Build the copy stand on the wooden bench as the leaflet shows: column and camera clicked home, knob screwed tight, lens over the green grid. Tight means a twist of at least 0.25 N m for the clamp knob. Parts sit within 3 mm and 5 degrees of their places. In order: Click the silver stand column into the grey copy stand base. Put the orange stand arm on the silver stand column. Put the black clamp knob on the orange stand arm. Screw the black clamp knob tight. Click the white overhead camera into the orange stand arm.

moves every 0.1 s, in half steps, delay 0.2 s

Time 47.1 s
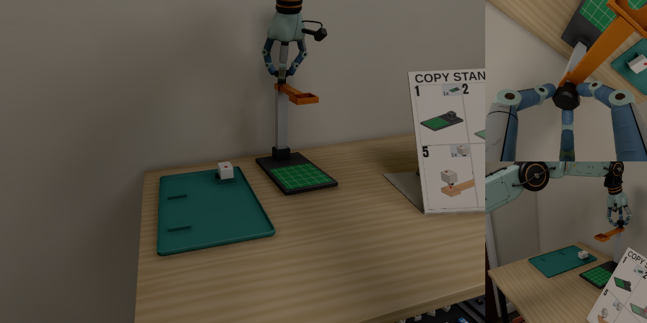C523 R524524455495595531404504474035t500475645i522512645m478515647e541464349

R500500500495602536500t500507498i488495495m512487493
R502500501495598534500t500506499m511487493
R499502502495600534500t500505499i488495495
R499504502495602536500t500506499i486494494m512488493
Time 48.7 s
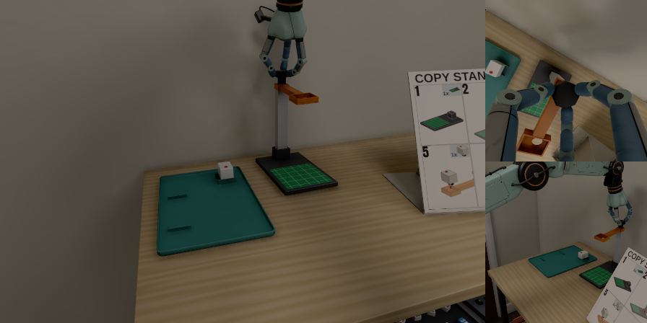C523 R525523455496595532598499517031t500474646i522510645m483512642e541463349

R499510504493602536500t500516493i483497493m507491498
R501514504493600534500t500513495i486497494m509492497
R499516504493602534500t500510496i487498495
R499516504494594532500t500505498i491496497m513496496
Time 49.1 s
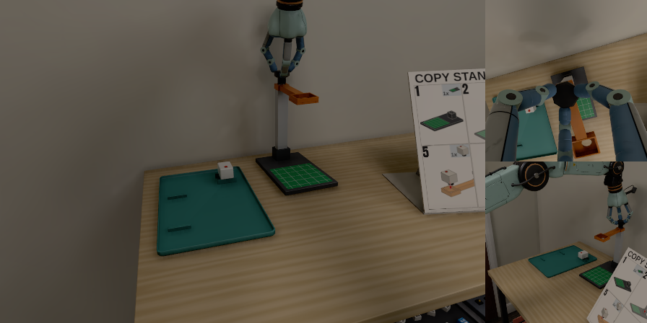C523 R525522455495595532574525438027t500480644i519509643m478509644e541463349

R498516506496558520500t500503499i492498498m512497496
Rt500502499i494499499m511497496
Ri493501499m510495496
Rt500501500i493503500m508495497
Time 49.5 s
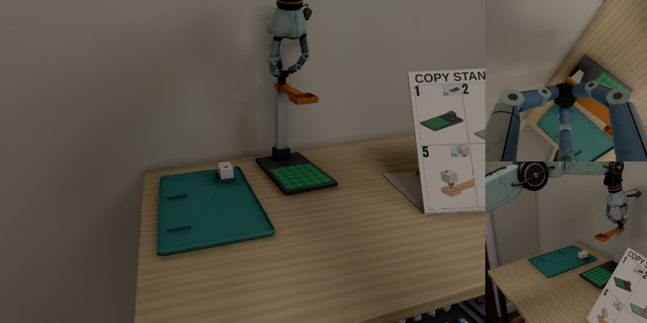C523 R525522455495595532535531412027t500480644i519507643m478511645e541463349

R499502504500500500500
Rm508494497
Ri495500499m509496497
hold
R499500502500500500500
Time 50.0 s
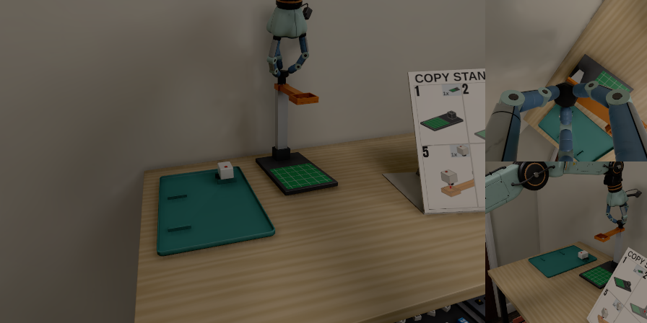C523 R525522455496595532534531411027t500481644i519508644m478512645e541463349

hold
R499502502
hold
R500500500500500500500
hold
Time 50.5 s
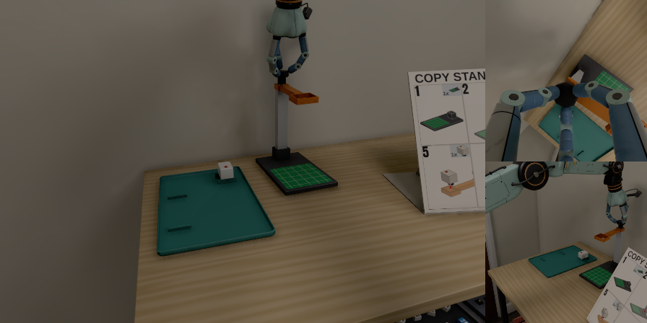C523 R525522455496595532534531411027t500481644i519508644m478513646e541463349

hold
hold
hold
R499510504500494500500t500499500i495501499m507496497
R500520506501486498500t500494502i500504501m502499499
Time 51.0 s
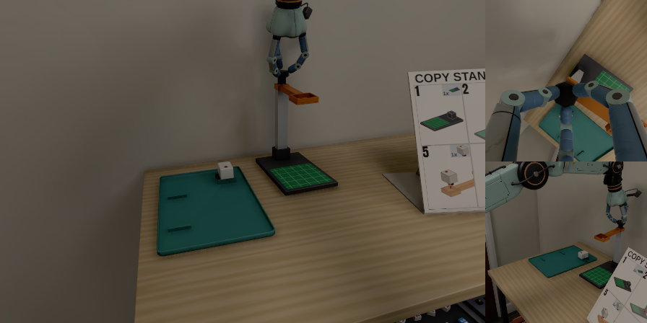C523 R524522455496595532534531411027t500481644i519508644m479512646e541462349

R501520504501468492500t500488502i506507502m496503500
R499518504501446484500t500487502i509508503m494505501
R498516506504420474500t500489501i511509504m493505501
R499504504506402468500t500493501m495503501
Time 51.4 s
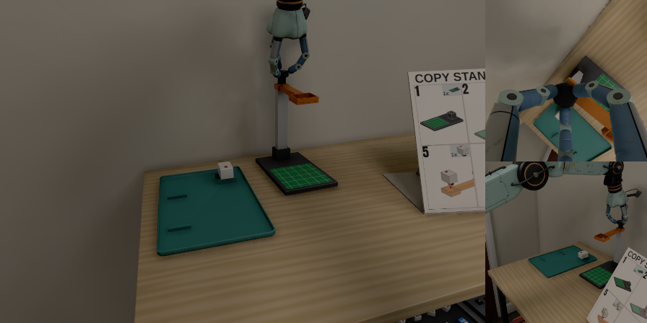C523 R525523455495595532545530416031t500476645i519509643m477512645e541463349

R501498498507394466500t500498501i502502501m498501501
R501500498507394464500t500501500
R500500500507394464500t500502500
R500500500507394464500i499499500
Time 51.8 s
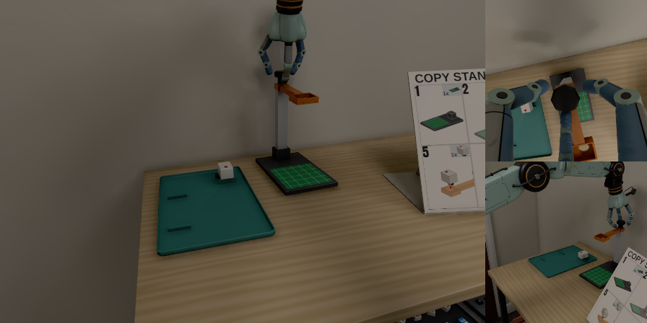C523 R524525455495595531593516468053t500465647i530517647m471517647e541464349

R500500500507394464500t500501500
R500498500505394464500
R500500500505394464500
R500500500507396466500
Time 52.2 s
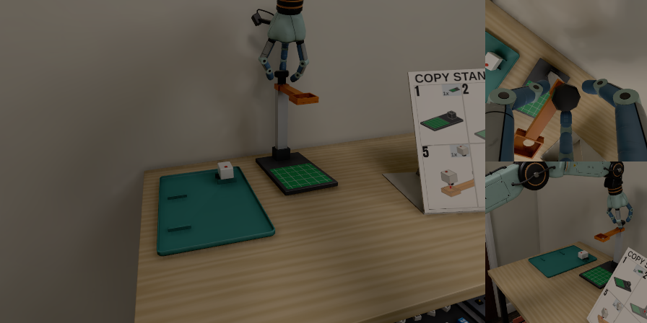C523 R524524455495595532588489546050t500467647i529517647m471517647e541463349

R500500500507392464500
R500500500505394464500
R500500500505396464500
R500500500507392464500
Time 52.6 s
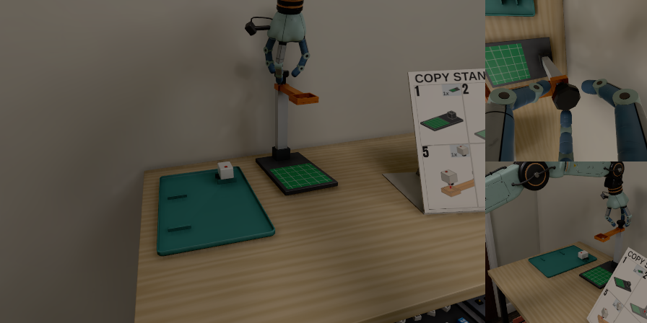C523 R524524455494595532521470593050t500467647i528516647m471517647e541463349

R500500500507392464500
R501500498508392463500
R500502500507396464500
R500500500505396464500
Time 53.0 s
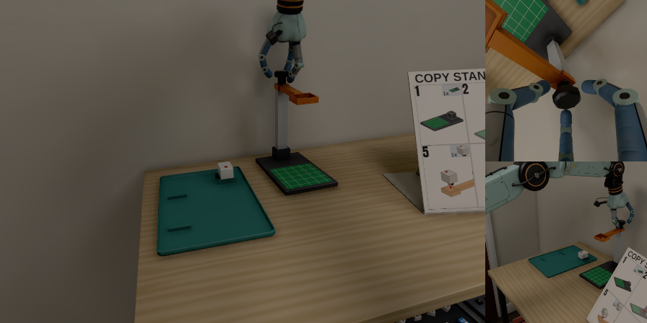C523 R524524455494595532440471575050t500467647i528516647m471517647e542463349

R500502500505394464500
R500500500507394464500
R500500500507394464500
R500498500507392464500
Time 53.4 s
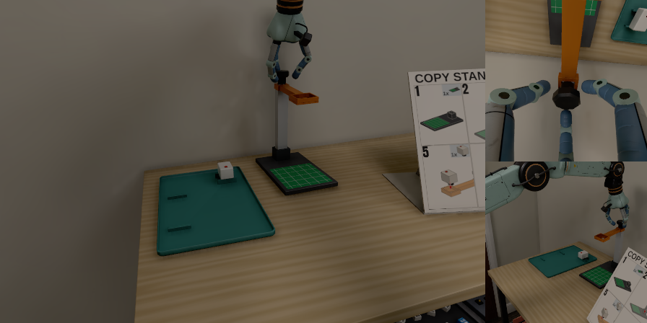C523 R524525455494595531400496495050t500467647i528516647m471517647e541463349

R500500500507394464500
R500500500507396464500
R500500500508394463500
R500500500507400466500
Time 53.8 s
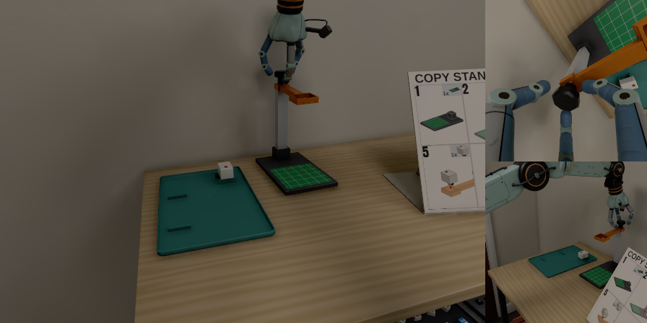C523 R524524455494595532430519432050t500467647i528516647m471517647e542463349

R500500500502440480500
R500500500500480494500
R500500500
hold
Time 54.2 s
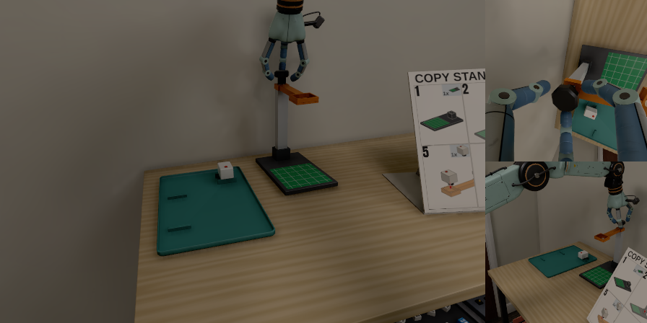C523 R524524455494595531492531405050t500467647i528516647m471517647e541464349

Rt500505500i495497500m505497500
R500502500500502500500
R500502500500504500500t500505500i495497500m505497500
R500502500501506503500t500503499i496498498m504498498
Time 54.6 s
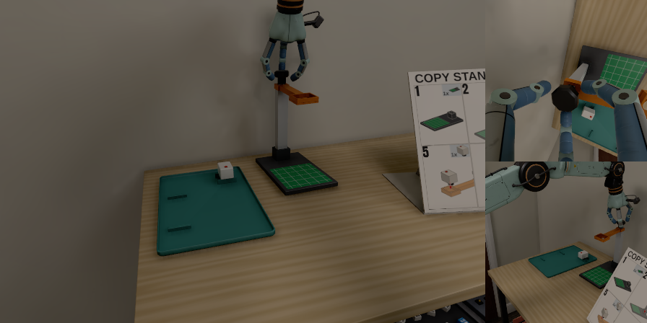C523 R524524455494595531494531405045t500469647i526515647m473515647e542464349

R500500500501510504500t500512496i485492493m515491493
R500500500498522508500t500515494i481489491m519489491
R500500500496540511500t500515494i483490492m518489491
R500498500495566522500t500512495i486492494m515490493
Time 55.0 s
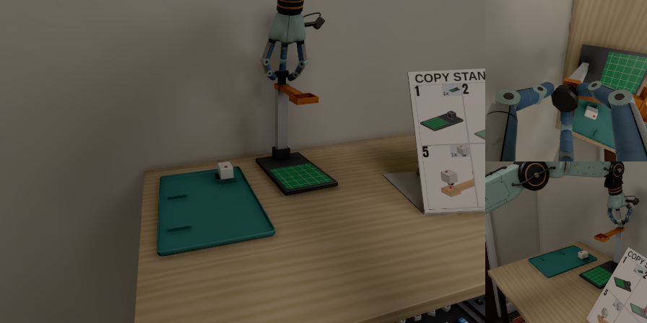C523 R524525455494595531483530406035t500473646i521512645m478514646e541464349

R500498500495588530500t500511496i487493495m514490494
R501498498495598534500m513489494
R501498498495602534500t500509497i488494495m512488493
R500496500493600534500t500508497i489496496m511488493
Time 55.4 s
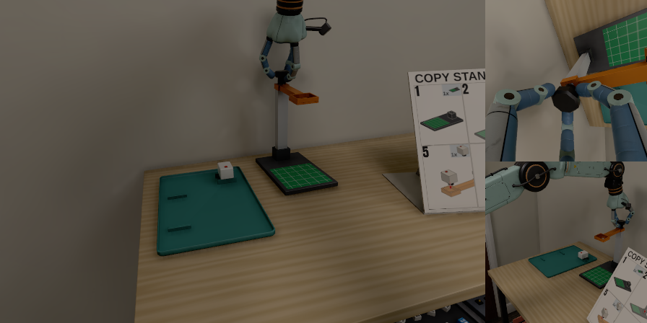C523 R524525455495595532435521427034t500475645i521511645m479515646e541464350

R500498500493600536500t500507498i490497496m509488494
R500498500495600536500t500505499i490498497
R500498500495600536500i490499497m508488495
R502496501493600534500i490500497
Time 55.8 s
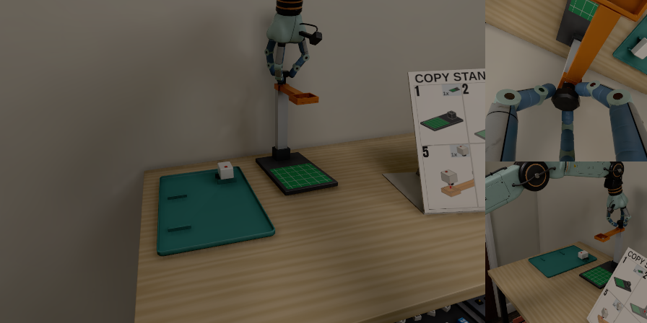C523 R524525455495595532400494504034t500475645i521510646m478515647e541463349

R502496501493600536500t500505499m507489495
R503496499495598534500
R503496499495600534500i489500496
R503496499495602536500t500503498i490499496m508493496
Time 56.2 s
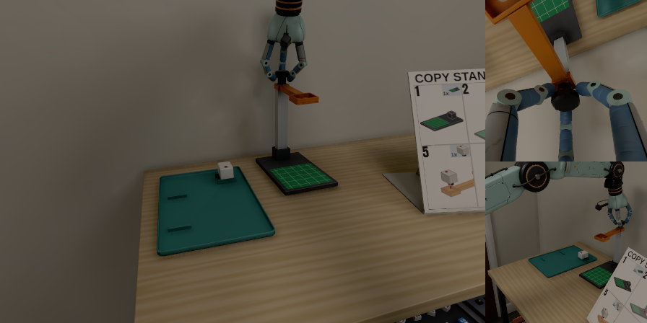C523 R524525455495595531427475564035t500475646i522511646m477513646e541464350

R504496499493600536500t500502499i492498497m507495497
R503498497493600534500i494498497m506496498
R503498497493602534500t500505499i490496496m507495497
R501498496493600534500t500507498i486495494m509493496
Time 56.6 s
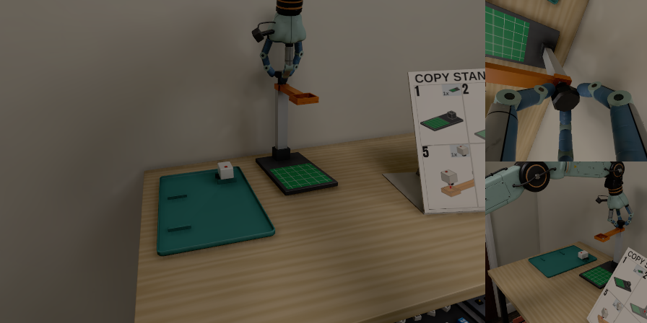C523 R524525456494595531499469595035t500474646i522513647m478512646e541464350

R501498498493600534500t500508497i485494493m509492496
R501498498495602536500t500507497i486496494m507493497
R501498498495600536500i487497494m506494498
R499496497495600536500t500504498i490499496m502497500
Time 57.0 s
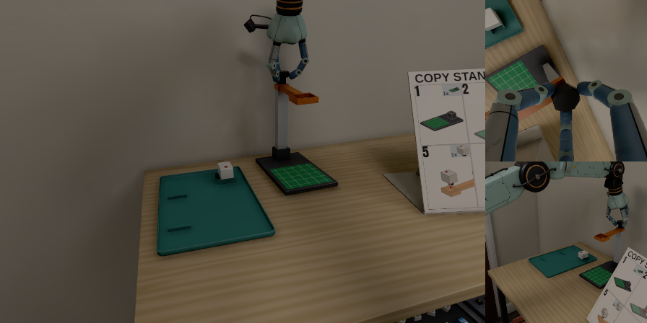C523 R525525455495595531572481567035t500474646i523512647m480512644e541464350

R501494498495600534500t500506498i489498496m504498499
R501494496493600534500t500508497i489495495m507497498
R501498498493600534500t500510496i486493494m511495496
R501498498493600534500
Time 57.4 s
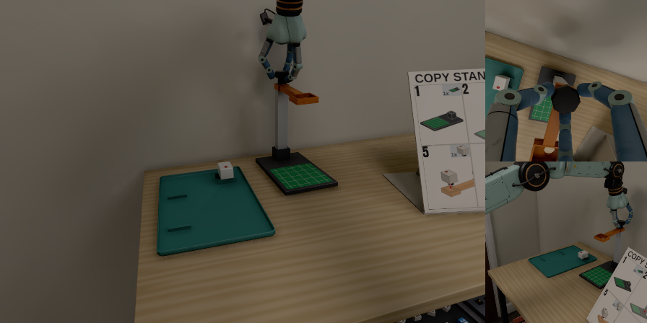C523 R524525455495595532599509488035t500474646i522513646m478511645e541464349

R501498498495602536500
R501498498495602536500t500508497i488496496m508495497
R501498498494592532500t500507497i490498497m507495497
R499498497496558520500i492499498m506495497
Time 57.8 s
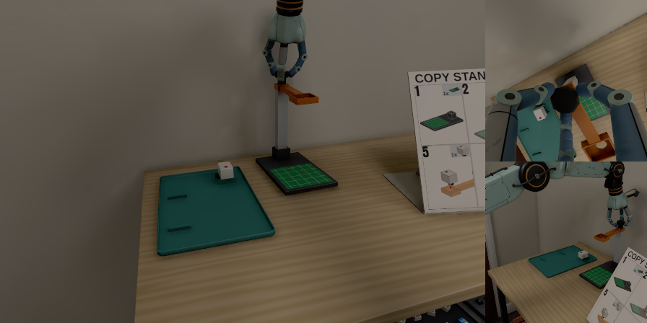C523 R524525455495595532566527430034t500474646i521511645m478513646e541464349

Rt500506497
Rt500508497i491499498m508493496
R500498500501500503500t500511496i488497497m511492495
Rt500514495i485495495m514489493
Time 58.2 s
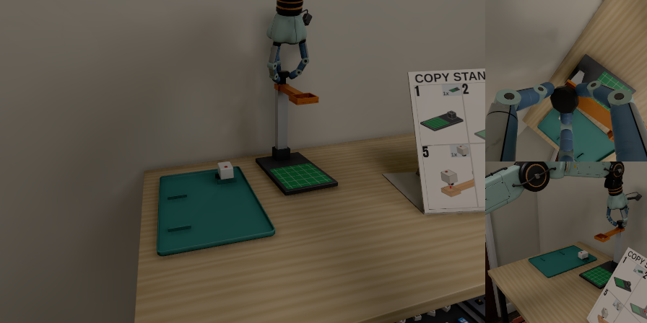C523 R525525455495595531534531411035t500473646i521511644m478513646e541464349

hold
Rt500510496i489497496m511492495
R498498499500496500500t500503499i496499499m504497499
R498498499501490498500t500499500i501500500m499501500
R499498497501470490500t500496500i503501500m497502500
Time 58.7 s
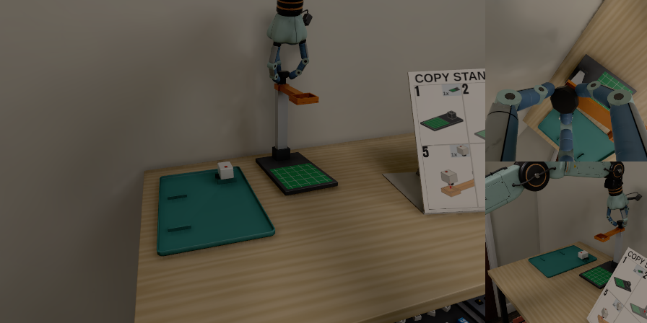C523 R525525455495595532534531411034t500474646i520511644m478513646e541463349

R499498497504446482500t500495499i504502500m496502499
R500500500504420474500t500497500
R502500501506402468500
R502502501507398466500m498501500
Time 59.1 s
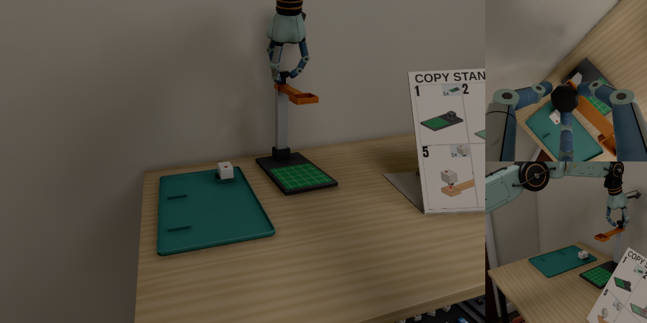C523 R524525455495595532556529422041t500470646i523513645m475514646e541463349

R500500500507396464500t500499500i502502501
R500500500505392464500i503502502
R500500500505394464500i503502502
R500500500507396464500
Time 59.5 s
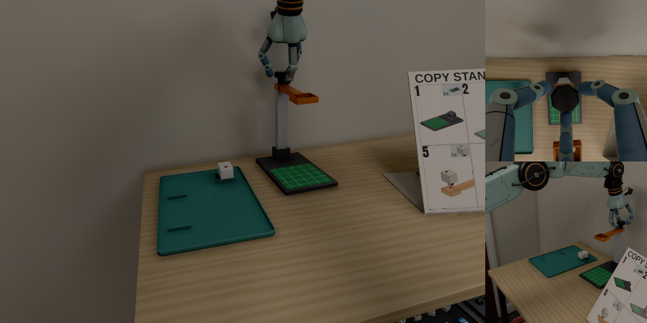C523 R524525455495595532599510486046t500468647i525514645m473516646e541463349

R500498500507394464500i501501500
R500498500505394464500
R500502500505392464500
R500502500505392464500
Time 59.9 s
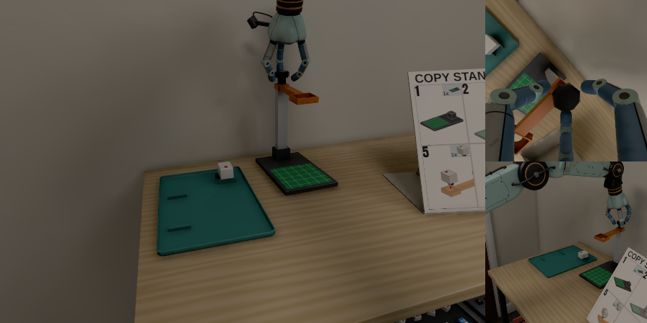C523 R524525455495595532577483562049t500467646i528516647m472516646e541463349

R500498500506392462500
R500500500505394464500
R500500500505396464500
R500500500507394464500
